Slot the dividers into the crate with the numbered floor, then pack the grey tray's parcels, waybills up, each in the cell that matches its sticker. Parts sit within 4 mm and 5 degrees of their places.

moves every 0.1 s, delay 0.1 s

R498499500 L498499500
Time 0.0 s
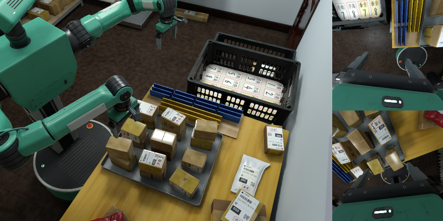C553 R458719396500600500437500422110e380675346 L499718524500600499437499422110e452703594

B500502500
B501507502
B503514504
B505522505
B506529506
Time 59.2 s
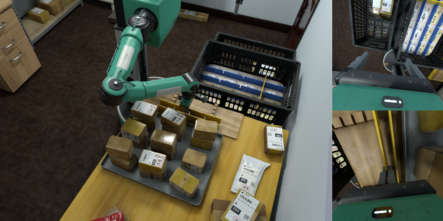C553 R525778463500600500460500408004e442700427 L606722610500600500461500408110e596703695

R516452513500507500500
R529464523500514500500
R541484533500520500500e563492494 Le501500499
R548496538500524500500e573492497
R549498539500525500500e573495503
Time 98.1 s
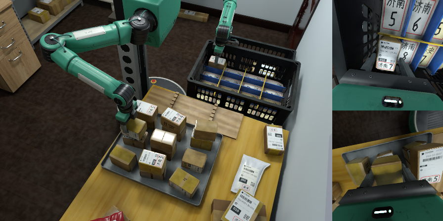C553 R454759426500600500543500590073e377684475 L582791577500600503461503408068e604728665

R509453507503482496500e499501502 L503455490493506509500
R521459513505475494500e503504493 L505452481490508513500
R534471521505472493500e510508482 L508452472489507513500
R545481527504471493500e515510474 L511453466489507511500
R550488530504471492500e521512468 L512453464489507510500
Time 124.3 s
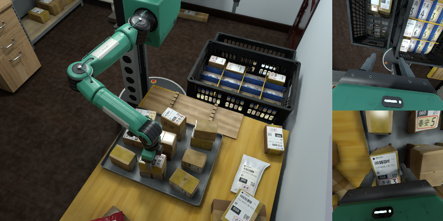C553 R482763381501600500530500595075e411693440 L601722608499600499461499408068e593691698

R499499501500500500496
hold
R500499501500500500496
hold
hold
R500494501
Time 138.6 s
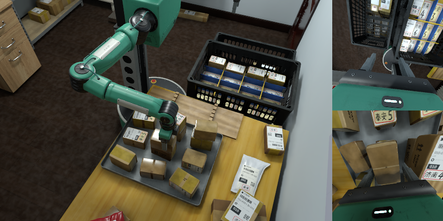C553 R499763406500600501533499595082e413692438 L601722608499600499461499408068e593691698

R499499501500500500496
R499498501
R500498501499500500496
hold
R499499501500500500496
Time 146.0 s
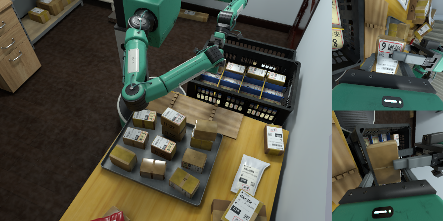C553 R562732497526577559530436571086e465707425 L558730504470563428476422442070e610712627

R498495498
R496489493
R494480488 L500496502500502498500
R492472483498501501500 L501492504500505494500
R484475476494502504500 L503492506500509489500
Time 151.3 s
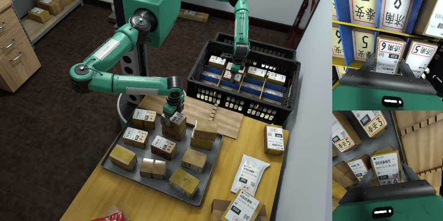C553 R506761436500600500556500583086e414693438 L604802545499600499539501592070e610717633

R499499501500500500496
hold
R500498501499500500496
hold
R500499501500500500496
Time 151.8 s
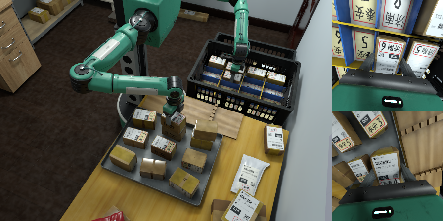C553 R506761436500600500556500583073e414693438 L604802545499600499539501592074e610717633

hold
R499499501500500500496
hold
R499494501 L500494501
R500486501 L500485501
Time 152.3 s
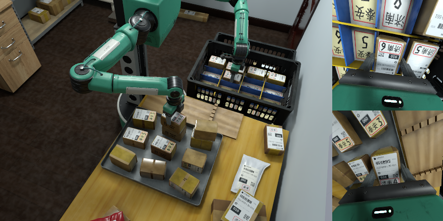C553 R506760436500600500556500583070e414693438 L604802545499600500539501592074e610717633

R500474501 L500475502500499500500
R500462501500499500500 L500467502e503481502
R506461506500492500500 L500459502500493500500e503477503
R517468514500481500500 L500451503500483500500e503474507
R529480522500473500500 L500448504500475500500e502475506
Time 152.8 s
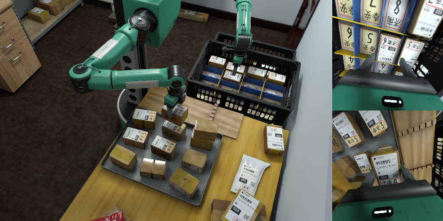C553 R508744437500600500548500588070e414693438 L604784545499600499530501595074e611708635

R539493530500470500500 L500447505500470500500e502474506
R544502535500469500500 L500450508500468500500
R546505537500468499500 L499456513501468501500
R547505538500469499500e562511486 L499463517501469501500
R547506538500469500500 L499471522500469500500
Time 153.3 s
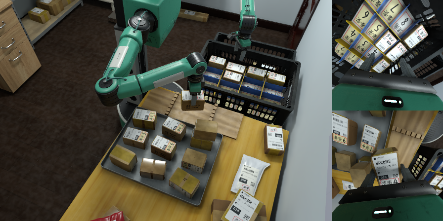C553 R531743454500600500491500600070e440701428 L604757550499600500473500596074e612695641

R547506538500468499500 L498476525500468500500
R546506538500469499500 L498480528500468500500e496486525
R546506537500469499500 L498481529500469500500
R547506537500469499500e563508510 L498481529500469500500
R547506538500469499500e564505516 L499481529500468500500
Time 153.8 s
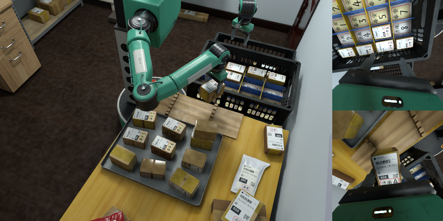C553 R561748477500600500431500572070e483708428 L603744565499600499419500559074e609685658

R547506538500469500500e561507519 L498482529501468500500
R547506537500469499500e557507522 L498482529501468501500
R546506536500469499500e554504525 L498481528500469500500
R546506536500469499500 L498481528500469500500
R547506537500468499500 L498481529500468500500
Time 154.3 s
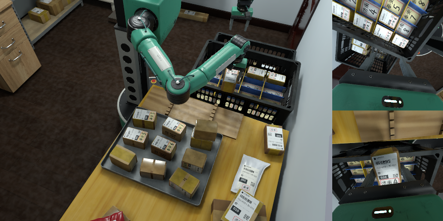C553 R587752497500600500402500520070e515711440 L603734581499600499400499501074e604680674

R547506537500469499500 L498481528500468500500
R547506536500469499500 L498481528500469500500
R546506535500469499500 L497481528501469500500
R546506536500469499500 L497481528501468500500e486494524
R545509534500468499500 L498482527500468500500e484492524
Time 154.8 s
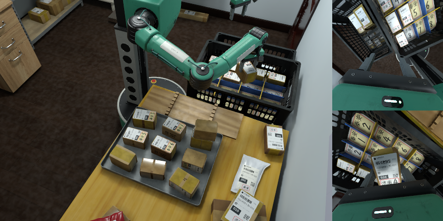C553 R611756516500600500406500465070e535711457 L602725595500600500414499449074e598678686

R543514531500469499500 L498484527500469500500
R537523527500469499500 L497488523500471500500
R528536521500469499500 L498495518500475500500
R519542512500473499500 L498502512501481500500
R509542504500480499500 L498507506501488500500
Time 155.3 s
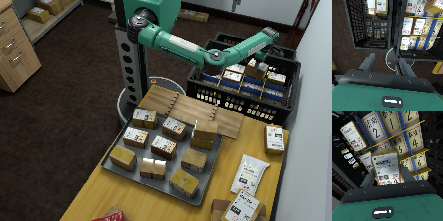C553 R632770532500600500443500418070e552713481 L602720608500600499453499412074e590676699

R502534499500486500500 L498507502500494500500
R499524498500491500500
R499512499500496499500 L498500499500499500500
R498504499500498500500
hold
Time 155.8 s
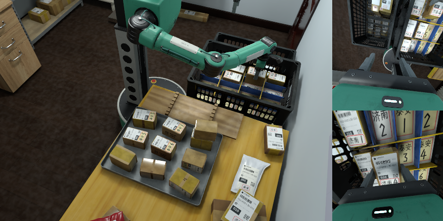C553 R634784532501600500460500408070e553720486 L601722609499600499461499408074e589678700

R499499499 L499499500
hold
hold
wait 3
R498498498 L498498498
R497498498 L498498497
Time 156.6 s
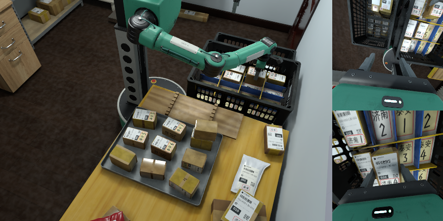C553 R634784532500600500461500408070e553720486 L601722609499600499461499408074e589678701

hold
L498499499
hold
R499499500
R499504500500500499500
R498510501499501499500
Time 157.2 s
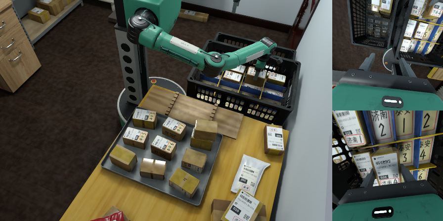C553 R633784532500600500461500408070e552720486 L601722609499600499461499408074e589678700

R498517501499501499500
R499522501
R499523500
R498519499
R498514499
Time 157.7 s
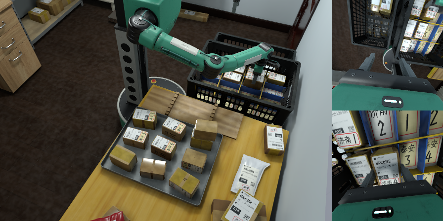C553 R633796532501600499460499408070e552726488 L601722609499600499461499408074e589678700

R498511499
R499506500
R499501500
R499499500
hold
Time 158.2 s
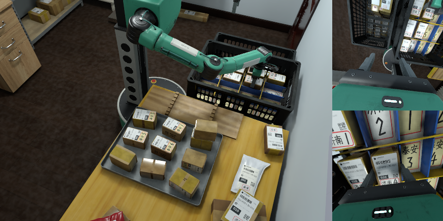C553 R633800532501600499460499408070e552728489 L601722609499600499461499408074e589678700

hold
R499500500500500500510
R499500500500500500504
hold
R499498499500500499500
R499496499
R499488499
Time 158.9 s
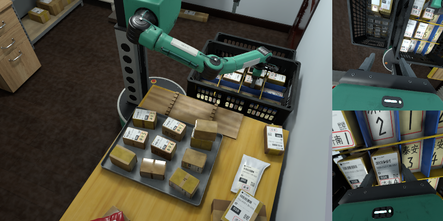C553 R633801532501600499460500408074e552728489 L601722609499600499461499408074e589678700

R498478500
R498467500
R496462496500504500500
R490462487501515500500
R481467476501525501500
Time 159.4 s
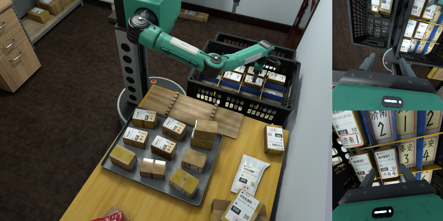C553 R633787532502600499458500409074e552721485 L601722609499600499461499408074e589678700

R472473465501530501500e479496461
R466478458501532500500
R463481455500532500500
R463482455500532500500
R463482454501532500500
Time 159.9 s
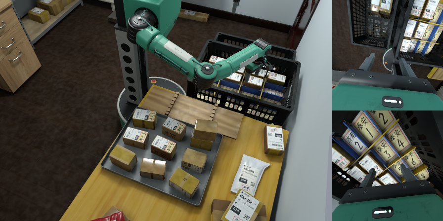C553 R618773513502600499416501445074e538717462 L601722609499600499461499408074e589677700

R463482454501532501500
R463482454500532501500
R463483454500532501500
R462483453501532500500
R463482454501531500500
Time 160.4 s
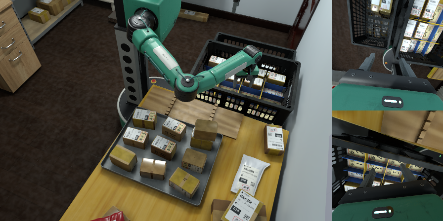C553 R598763487501600499400501504074e516714442 L601722609499600499461499408074e589678700

R463482454500531501500
R463482455500532501500
R464482455500532500500
R464482455500531500500
R463483454500531501500
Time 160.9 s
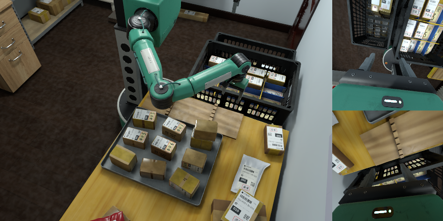C553 R577753462502600500421501561074e490710429 L601722608499600499461499408074e589678700

R463482455501532501500
R463482455500532500500
R464482455500531500500
R465484456500531501500
R467487460500530501500
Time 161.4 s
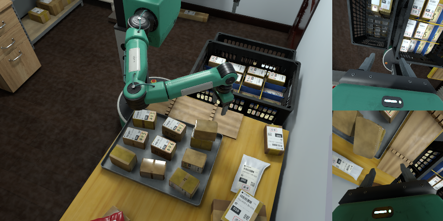C553 R555743434501600500477500597074e461704425 L601722608499600500461499408074e589678700

R473494467500526500500
R480501476500520500500
R488506486500514501500
R494507495499508501500
R498504499499504500500
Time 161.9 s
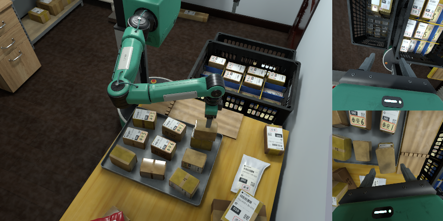C553 R544742420500600501515499599074e452703426 L601722608499600500461499408074e589678700

hold
hold
hold
hold
R500499502
R500499503
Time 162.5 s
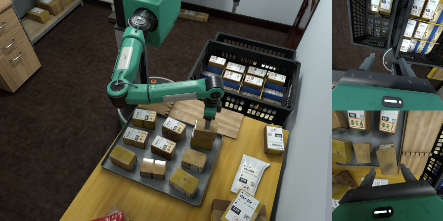C553 R543744419500600500519500598074e451703426 L601722608499600500461499408074e589678700

hold
hold
R500500501500500500508
R499506501
R498513501
R498518501
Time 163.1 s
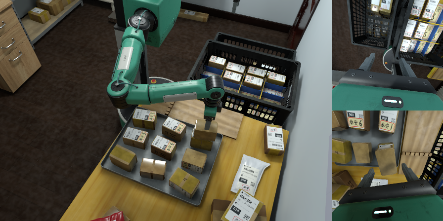C553 R543746420500600500519500598082e451704426 L601722608499600500461499408074e589678700

R499522501
R499523501500499500500
R499521501e500501500
R499516501
R499511501
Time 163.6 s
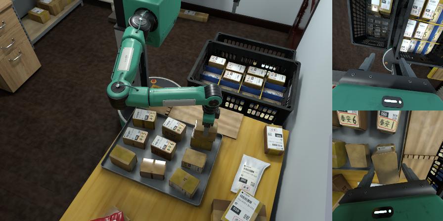C553 R543758420500600500518500598082e450705426 L601722608499600500461499408074e589677700

R499506501
hold
hold
hold
R499499500500500500496 L499499501500500500508
hold
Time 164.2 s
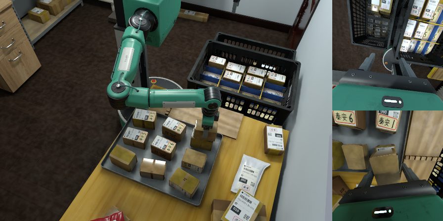C553 R543761420500600500518500598082e450705426 L601722608499600500461499408074e589677700

R500499501500500500496
hold
R499499501500500499496
hold
R499499501500500500496
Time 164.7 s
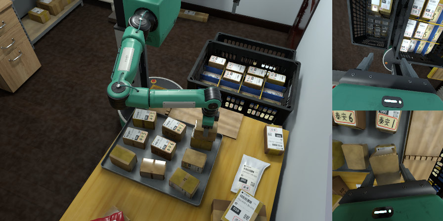C553 R543761420501600500518499598071e450705426 L601722608499600500461499408082e589677700

hold
R500499501500500500496
hold
R499498501500500500496
hold
R499494501
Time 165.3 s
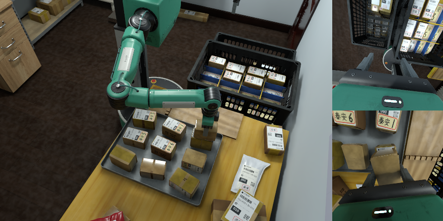C553 R543761420501600501518499598064e450705426 L601722608499600500461499408082e589677700

R500485501
R500474501 L499496499498501501500
R500463501 L498490495495503503500
R503457507505501496500 L497484485492506506500
R508457519514501489500 L495480470488509509500
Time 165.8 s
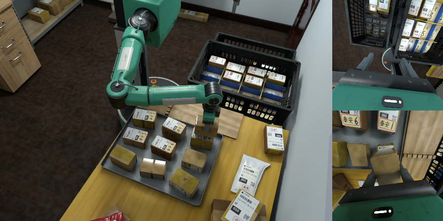C553 R543750420501600501518499598064e450704426 L601720607497600496459495409082e589677700

R514462530520502483500 L493479456485510511500e514495478
R518468539524502481500 L493481447484510511500e517494471
R520471545525502480500 L493483443483510510500
R522472548525502480500 L493484442483510509500
R522472549525502480500 L493484442483510508500
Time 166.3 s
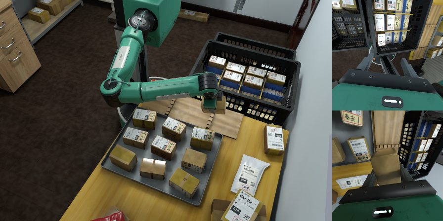C553 R552731437530588535515459590064e445702427 L598710582476593472448463423082e597676688

R521471548526502480500 L493483442482509508500e518508463
R520471548526501480500 L492483442481508507500e516510464
R519470548526501480500 L493483442481508507500e515513463
R519469547526501480500 L493483442481508507500
R519470546526501481500e507505498 L493483443480507506500
